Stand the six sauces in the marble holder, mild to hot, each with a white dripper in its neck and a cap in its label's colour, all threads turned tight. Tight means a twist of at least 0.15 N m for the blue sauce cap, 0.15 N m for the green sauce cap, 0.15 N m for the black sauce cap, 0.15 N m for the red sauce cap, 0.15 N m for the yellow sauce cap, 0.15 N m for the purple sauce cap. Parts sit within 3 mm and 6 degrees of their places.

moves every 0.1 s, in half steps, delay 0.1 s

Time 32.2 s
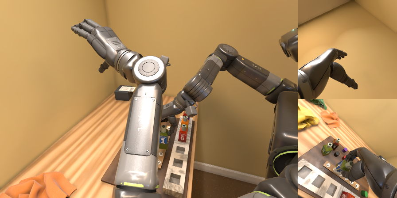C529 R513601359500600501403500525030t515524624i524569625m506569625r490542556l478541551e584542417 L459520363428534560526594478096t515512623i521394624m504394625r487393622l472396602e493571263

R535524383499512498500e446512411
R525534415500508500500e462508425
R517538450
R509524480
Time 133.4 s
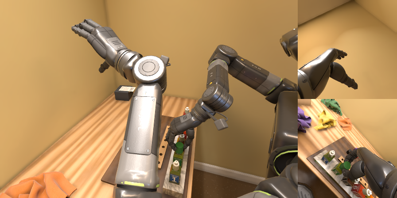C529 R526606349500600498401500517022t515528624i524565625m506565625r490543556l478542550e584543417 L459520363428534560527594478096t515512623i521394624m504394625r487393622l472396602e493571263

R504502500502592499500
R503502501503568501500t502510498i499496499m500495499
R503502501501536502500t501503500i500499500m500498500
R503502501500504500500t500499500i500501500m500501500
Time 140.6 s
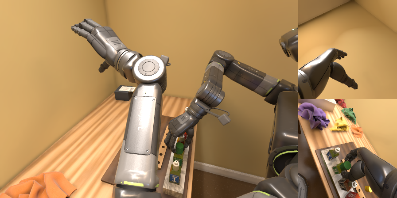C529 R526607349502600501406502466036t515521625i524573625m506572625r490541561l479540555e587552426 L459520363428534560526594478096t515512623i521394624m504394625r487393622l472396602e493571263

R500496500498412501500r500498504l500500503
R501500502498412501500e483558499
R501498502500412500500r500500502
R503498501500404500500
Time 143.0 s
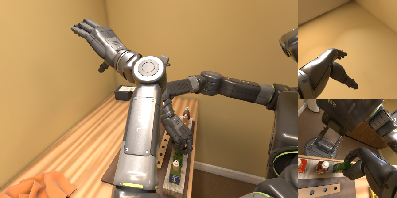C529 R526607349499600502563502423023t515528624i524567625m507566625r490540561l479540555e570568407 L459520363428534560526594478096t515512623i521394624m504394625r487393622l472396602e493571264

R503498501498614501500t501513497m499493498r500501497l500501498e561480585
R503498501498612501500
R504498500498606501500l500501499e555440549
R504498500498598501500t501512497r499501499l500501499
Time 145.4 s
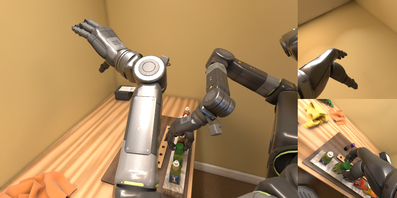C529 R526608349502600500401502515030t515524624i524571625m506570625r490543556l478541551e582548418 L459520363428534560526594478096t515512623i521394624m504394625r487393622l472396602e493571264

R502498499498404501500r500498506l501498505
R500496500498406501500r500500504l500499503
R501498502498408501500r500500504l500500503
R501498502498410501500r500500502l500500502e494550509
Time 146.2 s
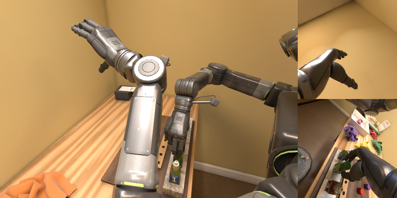C529 R526607349501600501463502407037t515520624i524573625m506572626r490541565l478540558e585567428 L459520363428534560526594478096t515512623i521394624m504394625r487393622l472396602e493571263

R503500501500386500500e443498425
R502500499500382500500l500499501e446456411
R502498499501382502500e445452398
R503496501501392502500t500504500i500497500m501496500e453472400
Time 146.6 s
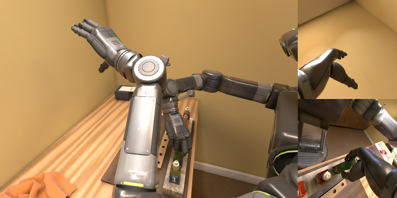C529 R526608349500600501541501409037t515520624i524573625m506572626r490540566l479539559e574568414 L459520363428534560526594478096t515512623i521394624m504394625r487393622l472396602e493571263

R503498501503424501500t500506500i500495500m501495500e472482426
R504498502503458501500m500495500e484478454
R504498502503482501500t500505500i500495500m500494500
R504498502t500505500i500495500m500494500
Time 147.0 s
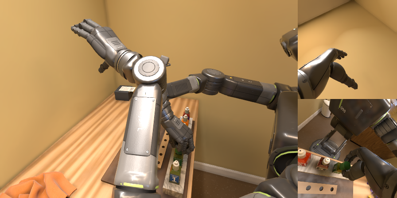C529 R526607349499600500584501445028t515525625i524569625m507568626r490540566l479539560e568563399 L459520363428534560526594478096t515512623i521394624m504394625r487393622l472396602e493571264

Rt501500500i500495500m500499500
Rt500504499i500499500m500498499
Rt501509498i499498499m500496498r500500499l500501498
Rt501516496i499495498m500493497r500500497l501500497e499510498
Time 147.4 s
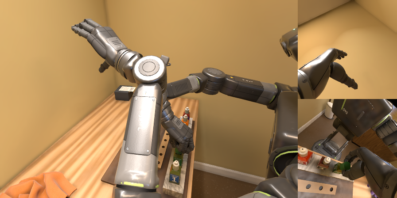C529 R526607349499600501585501448025t515525625i524565626m506565626r490540566l479539560e567563399 L459520363428534560526594478096t515512623i521394624m504394625r487393622l472396602e493571264

Rt501517495i499493498m499492497l501500497e493528497
Rt501517495i499492498m499491497r500500497l501501497e493538497
Rr500500497l501501497e494540494
R503498501500514500500r500500497
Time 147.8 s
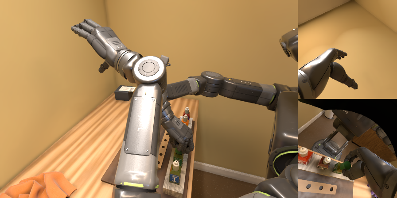C529 R526607349499600501585501448022t515528624i524566625m506565625r490540563l479539556e567567399 L459520363428534560526594478096t515512623i521394624m504394625r487393622l472396602e493571264

R503498501500556500500r500500497l500500498
R503498501501594502500r500501497l500500498
R504498502500612500500t502518495i499492498l500500498e550508598
R504498502498616501500t503520494i499490497m500489496r499501498l500501498
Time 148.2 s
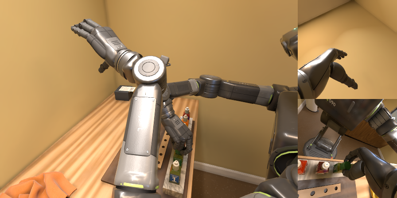C529 R526608349499600502561502421022t514528624i524565625m506565626r490540559l479540553e570572408 L459520363428534560526594478096t515512623i521394624m504394625r487393622l472396602e493570263

R501498502498618501500t503522493i498489497m500488495e562480587
R503498501498614501500r500501499
R503498501498604501500t503523493l500501499
R504498500498596501500r500501499e542432531
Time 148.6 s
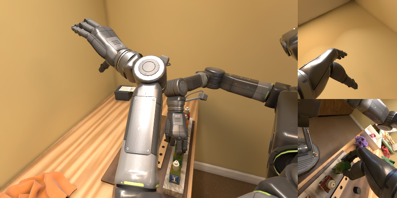C529 R526608349501600502483502401021t514528624i524565625m506565625r490541557l479541551e582568425 L459520363428534560526594478096t515512623i521394624m504394625r487393622l472396602e494570263

R503498501498592501500
R503498501501588502500
R504498500500584500500
R504498500500586500500t503520493i499490497m500489496r500501500e493466476
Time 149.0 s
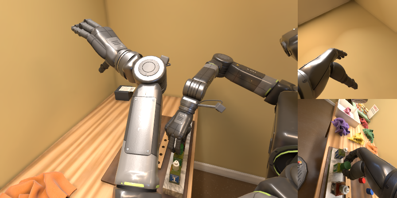C529 R526608349501600501426502433021t514528624i523565625m506565625r490542556l478542551e589553428 L459520363428534560526594478096t515512623i521394624m504394625r487393622l472396602e493571263

R503498501500590500500t504523492m499488495e472512477
R503498501498594501500e458524465
R502498499500596500500i498489497
R503498498500590500500
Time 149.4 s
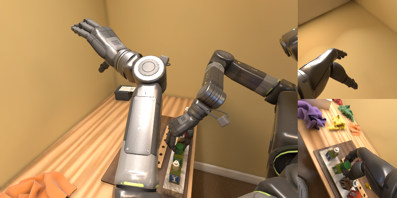C529 R526608349502600500401502490021t514529624i524565625m506565625r490543556l478542551e585551423 L459520363428534560526594478096t515512623i521394624m504394625r487393622l472396602e493571263

R502498499501574502500
R503498501500564500500
R503498501502560499500
R503498501502558499500t508522493
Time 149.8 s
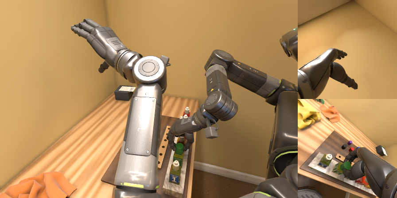C529 R526608349500600499410501544020t511529624i524564625m506565625r490543556l478542551e578547412 L459520363428534560526594478096t515512623i521394624m504394625r487393622l472396602e493571263

R503498501502558499500
R504498502500548500500t511522493i498491497m500487495e484492458
R505498501500528500500
Rt514523493
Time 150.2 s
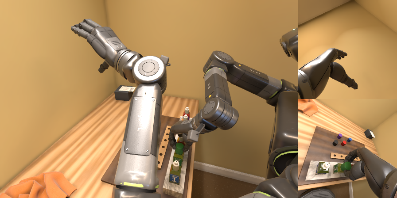C529 R526608349500600499434501575020t508529624i524563625m506566626r490543556l478542551e574546402 L459520363428534560527594478096t515512623i521394624m504394625r487393622l472396602e493571264

hold
Rt515523493
R503498501t512519495i498493498m499489496
Rt505507499i499497499m499496499
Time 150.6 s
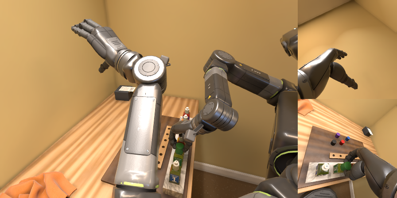C529 R526608349500600499436501577020t509529624i524563625m507566626r490543556l478542551e573546401 L459520363428534560526594478096t515512623i521394624m504394625r487393622l472396602e493570264

Rt499500500i500501500m500501500
Rt500499500m500501500
Rt501499500i500502500m500502500
Rt501498500i500502500m500502500
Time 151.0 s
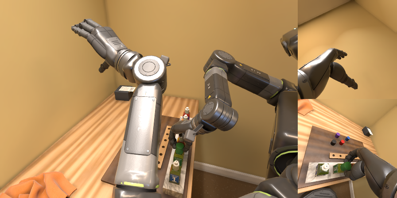C529 R526608349500600499437501577023t507527624i525564625m507567626r490543556l478542551e573546401 L459520363428534560526594478096t515512623i521394624m504394625r487393622l472396602e493570263

Rt502495500i500505500m500505500r500500501l500500501
Rt504492500i500511500m500507499r500499502l500498504
Rt505494500i499508500r500498506l500499503
Rt505497500r500499504l501498505
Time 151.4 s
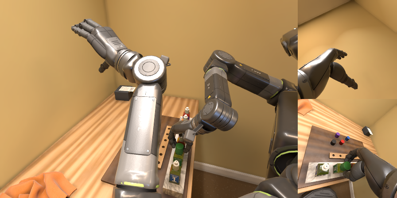C529 R526608349501600499437501578034t509522624i525570625m507573626r490542557l478541552e573546401 L459520363428534560526594478096t515512623i521394624m504394625r487393622l472396602e494570263

Rl500500503
Rm499500500r500500502l500500503
Rl500500502
R503494501r500500502
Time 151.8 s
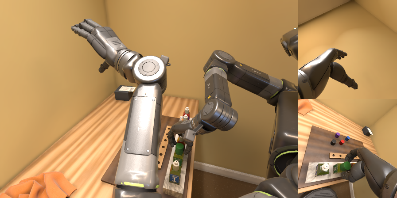C529 R526608349501600499437501578041t514519624i524575625m507575625r490541562l478540557e573546401 L459520363428534560526594478096t515512623i521394624m504394625r487393622l472396602e494570263

R503490501r500500502l501500501
R503470501l501500501
R498448501500496500500t501500500r500500502e514470501
R471446510500470500500l500499501e520472514
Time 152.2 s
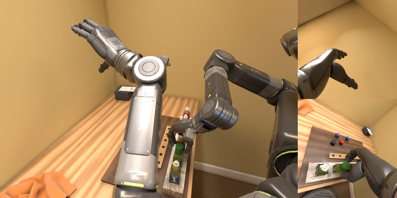C529 R526606349501600499437501578041t514519624i524575625m506575625r490541564l479540559e574545401 L459520363428534560526594478096t515512623i521394624m504394625r487393622l472396602e493571263

R438464521500442500500r500499501e517500536
R411500530500422500500e510536555
R402536531498414501500e504560556
R402560531498412501500
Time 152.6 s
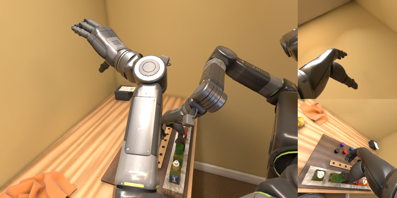C529 R514599352502600499414502551041t515519624i524575625m506575625r490540566l479539560e577544408 L459520363428534560526594478096t515512623i521394624m504394625r487393622l472396602e493571264

R406572531499414503500
R413580529499420503500
R422582526499430503500
R443572518499448503500
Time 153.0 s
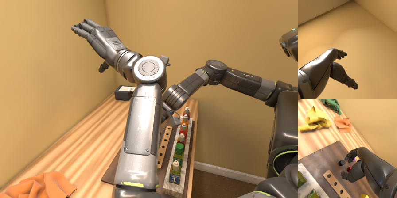C529 R494613359503600500400503493041t515519624i524575625m506575625r490540566l479539560e576561415 L459520363428534560526594478096t515512623i521394624m504394625r487393622l472396602e493571263

R467556511499468503500
R486534504499484503500e496526493
R498512501499494503500
hold
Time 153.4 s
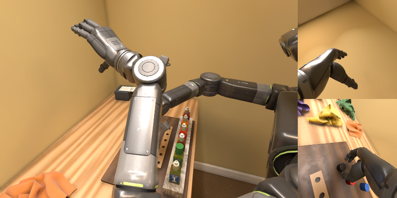C529 R485625362502600500406502466041t515519624i524575625m506575625r490540566l479539560e573573413 L459520363428534560526594478096t515512623i521394624m504394625r487393622l472396602e493571263

hold
hold
R504512500
R506526499
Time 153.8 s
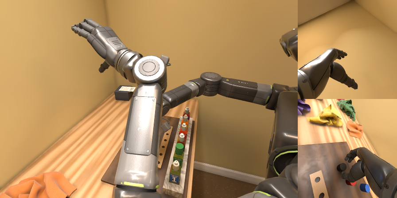C529 R485625362502600500406502466041t515519624i524575625m506575625r490540566l479539560e573573414 L459520363428534560526594478096t515512623i521394624m504394625r487393622l472396602e493571263

R504530500499500503500
R504524500t500502500i500498500m500498500e500526500
R503516501t500504500i500496500m500495500e499522498
R502508499t500500501i500501500m501500500
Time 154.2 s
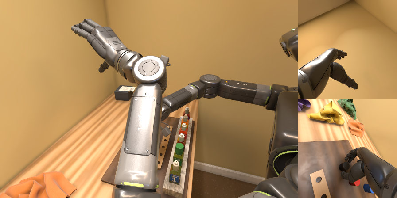C529 R486631361501600500406500466040t515519624i524574625m506575625r490540566l479539560e574577414 L459520363428534560526594478096t515512623i521394624m504394625r487393622l472396602e493571263

Rt500505500i500498500m500498500l500500499
Rt500501500m500498500l501500500
Rt500504499
Rt501511498i500495499m500494499r500500498l500501498
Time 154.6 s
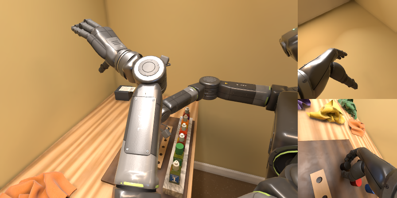C529 R486633361500600500406500466033t515523624i524572625m506572625r490540566l479539559e573578414 L459520363428534560526594478096t515512623i521394624m504394625r487393622l472396602e493571263

Rt500501500i500499500m500499500r499500500l500501500
Rt500497501r500500501l500500501
Rt499494501m500502501
R504496500
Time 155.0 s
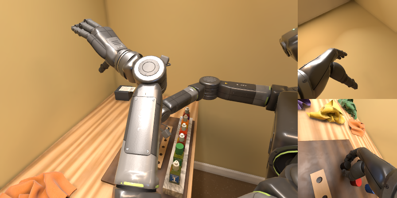C529 R486632361500600500406500466028t515526624i524570625m506569625r490540565l479539559e573578414 L459520363428534560526594478096t515512623i521394624m504394625r487393622l472396602e493571263

Rt500499500m500501500
hold
hold
Rt500505500i500496500m500495500
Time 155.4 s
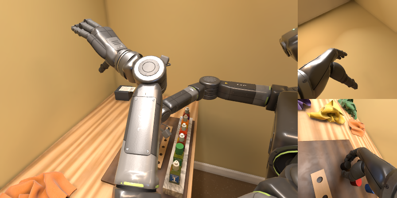C529 R486632361500600500406500466032t515523624i524570625m506570625r490540566l479539560e574578414 L459520363428534560526594478096t515512623i521394624m504394625r487393622l472396602e493571263

hold
Rt500505500i500496500m500495500
Rt500499500i500496500m500495500
Rt500503499i500499500m500498499
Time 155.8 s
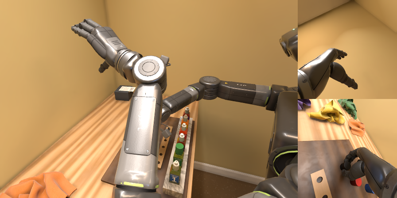C529 R486632361500600500406500466025t515526624i524567625m506567626r490540566l479539560e574578414 L459520363428534560526594478096t515512623i521394624m504394625r487393622l472396602e493571263

Rt501511497i499497499m500496498r500500498l500500498
Rt502519495i499495498m500494497r500500497
Rt502519495i499492498m500492497l501500497
R504482500500496500500m500491497r500500497
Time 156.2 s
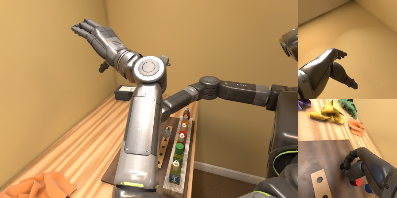C529 R486632361500600500406500466022t515528624i523566625m506565625r490540564l479539558e574578414 L459520363428534560526594478096t515512623i521394624m504394625r487393622l472396602e493571263

R510458501500490500500t501517495r500500497l501501497
R525432503500470500500i499491497
R548418506500442500500r500500497l500500498
R564414506500420500500l500500498
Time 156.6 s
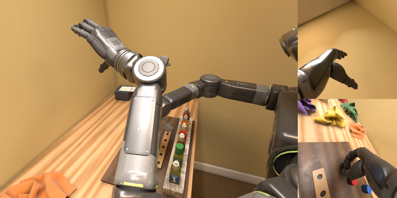C529 R488625361501600500410501457021t516529624i524566625m506565625r491540561l479540555e575576416 L459520363428534560526594478096t515512623i521394624m504394625r487393622l472396602e493571263

R571422506500410500500m499491496r499500497l500500498
R572432508499408498500
R572440508499406498500i498492498r500501498l500501498e496492493
R573446505499406498500e488484484
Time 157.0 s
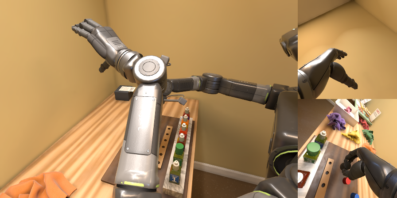C529 R501609363500600501450501413021t515529624i524565625m506565625r490540558l479540553e578575421 L459520363428534560526594478096t515512623i521394624m504394625r487393622l472396602e493571263

R575450504500406500500e486466480
R575456504502406499500r499502499l500501499e489444478
R574458507502406499500e493426476
R574466507501406497500e495424473
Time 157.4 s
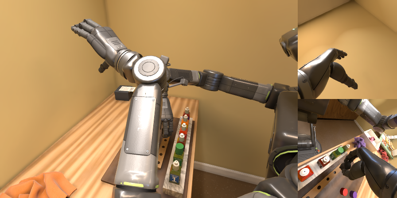C529 R516599364499600501515501401021t515529624i523566625m506565625r490541557l479541551e577568418 L459520363428534560526594478096t515512623i521394624m504394625r487393622l472396602e494571263

R574474507501406497500e496444474
R560494506501424497500e498466480
R537522503501454497500e496490489
R518530503501480497500e498504497
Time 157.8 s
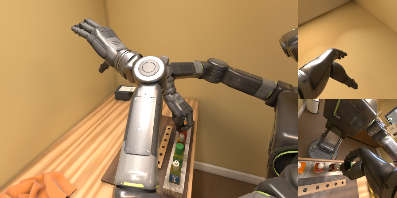C529 R530594365499600501571501429021t515529624i523566625m506565625r490542556l478542551e577556415 L459520363428534560526594478096t515512623i521394624m504394625r487393622l472396602e493571263

R508520502
R503506501500498500500
hold
R504498500
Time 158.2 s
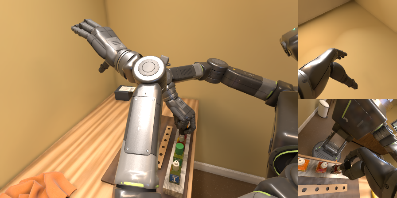C529 R532599366500600501577500436021t515529624i523566625m506565625r490542556l478542551e577557415 L459520363428534560526594478096t515512623i521394624m504394625r487393622l472396602e493571263

hold
Rt500517495m500492497r500501500
hold
hold
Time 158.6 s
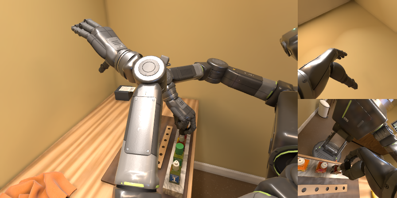C529 R532599365500600501577501437021t515529624i523566625m506565625r490543556l478542551e577557415 L459520363428534560526594478096t515512623i521394624m504394625r487393622l472396602e494571263

R502506499503500498500
R502514499507500496500
R502518499
R503520501
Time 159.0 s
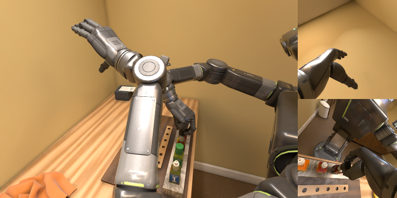C529 R532601365501600503577501437021t515529624i523566625m506565625r490543556l478542551e576558414 L459520363428534560526594478096t515512623i521394624m504394625r487393622l472396602e494571263

R503520501
R503520501
R503516501
R503512501
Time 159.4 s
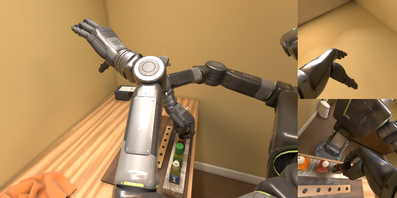C529 R532605365502600504577501437021t515529624i523566625m506565625r490543556l478542551e575560414 L459520363428534560526594478096t515512623i521394624m504394625r487393622l472396602e494571263

hold
hold
hold
R503504501500544500500e521496531
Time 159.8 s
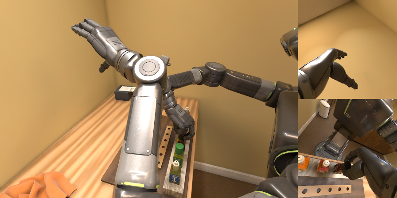C529 R532606365502600504577501436021t515529624i523565625m506565625r490543556l478542551e575561414 L460520363428534560526594478096t515512623i521394624m504394625r487393622l472396602e494571263

R503504501500590500500t500515496m500493498
R505504504500614500500t501514496i499493498e567486581
R504504502500616500500t501513496
R503504501500616500500i499494498m500494498e580460564
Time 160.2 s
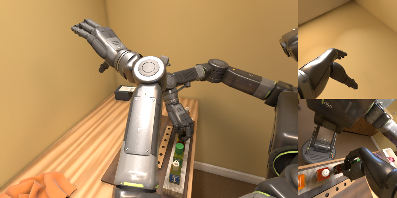C529 R532607366503600503537501407021t514529624i523565625m506565625r490543556l478542551e584559425 L459520363428534560526594478096t515512623i521394624m504394625r487393622l472396602e493571264

R503504501498614501500t502513497
R504502502498608501500t502513497e572422522
R504502502498606501500
R503502501498600501500i499495499m500495499e548368452
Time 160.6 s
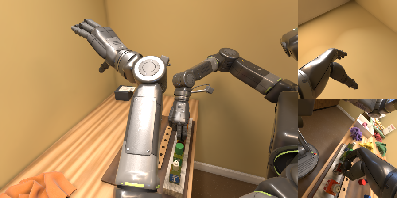C529 R532607365505600500459502409022t514528624i523565624m506565625r490543556l478542551e599548434 L459520363428534560526594478096t515512623i521394624m504394625r487393622l472396602e493571263

R505504497498592501500t502512497
R506504499500582500500
R505502501500560500500
R504502502500540500500
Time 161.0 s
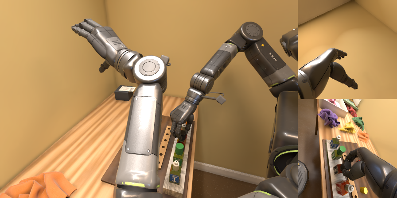C529 R532607365503600497415501448022t514528624i523565625m506565625r490543556l478542551e607519418 L459520363428534560526594478096t515512623i521394624m504394625r487393622l472396602e493571263

R504504502500530500500
R504504502500528500500
R504502500502526499500
R504502500502526499500
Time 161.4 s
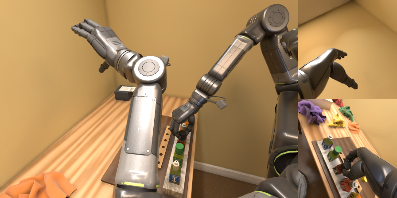C529 R532607365502600496403500474022t514528624i523565625m506565625r490543556l478542551e608507397 L459520363428534560526594478096t515512623i521394624m504394625r487393622l472396602e493571264

R505504501500528500500
R505504501500528500500e498488431
R507504500501530497500e496498474
R504504502500538500500e496502489
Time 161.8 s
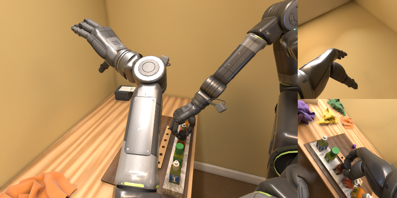C529 R532607365501600496400501495022t514528624i523565625m506565625r490543556l478542551e609502381 L459520363428534560526594478096t515512623i521394624m504394625r487393622l472396602e493571263

R503504501500542500500e493502485
R504504500500542500500e491502485
R504504500500542500500e488504491
R504504500500548500500e483510499
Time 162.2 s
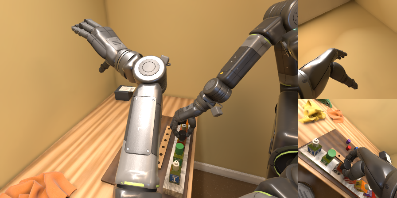C529 R532607365500600495403501523022t514528624i523565625m506565625r490543556l478542551e609502379 L459520363428534560526594478096t515512623i521394624m504394625r487393622l472396602e493571264

R503504501500574500500e465520507
R504504500499594498500e447532513
R504504500501586497500t503512497e443536514
R504504500501564497500t502509498i500496499m500496499e451534511
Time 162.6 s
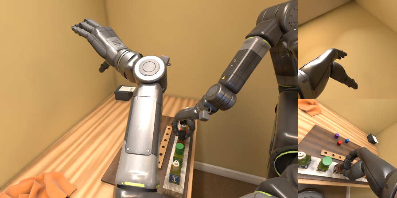C529 R532607365497600496425501566022t514528624i523565625m506565625r490543556l478542551e603505381 L460520363428534560526594478096t515512623i521394624m504394625r487393622l472396602e493571264

R504504500502534499500t500502500i500499500m500499500e468524512
R504502500500500500500t499499500i500501500m500501500e483518534
R504502500502448499500t500499500i500502500m500502500e493530597
R504500500503406498500t500498500i500502500m500502500e501560661
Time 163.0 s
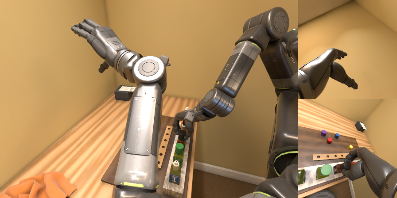C529 R532607365497600497444500583024t514527624i524566625m506566625r490543556l478542551e597510385 L459520363428534560526594478096t515512623i521394624m504394625r487393622l472396602e493571264

R504496502503388501500t500498500i500502500m500503500e520570665
R502494503503388501500t500495500i500505500m500505500r500499502l500499501
R502494499503398501500r500498503l500499503
R501494497502410499500i500503500r500497504l501498506e531540570
